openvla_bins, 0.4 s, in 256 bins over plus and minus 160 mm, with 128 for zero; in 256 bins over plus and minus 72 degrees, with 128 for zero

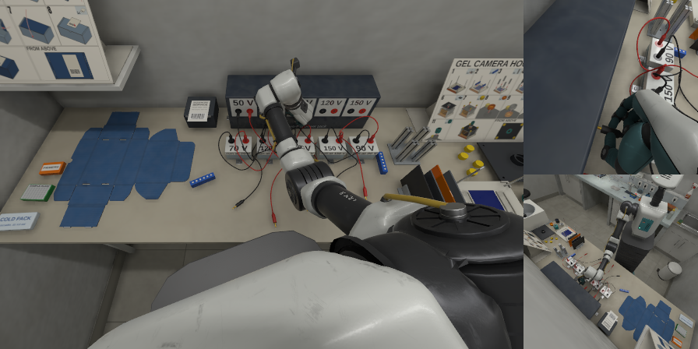R 124 -221 839, -25 11 96, 95 24 22, 0, tips 17 35 106, 19 55 108, 7 46 62, -10 44 55, -22 42 50. Base. Head -20 60. Camera 713, 0 -49 -87

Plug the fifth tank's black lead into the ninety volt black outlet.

129 120 130 125 132 136 0 130 136 119 130 121 118 128 128 129 128 128 128 128 128 129 128 128 128 128 128
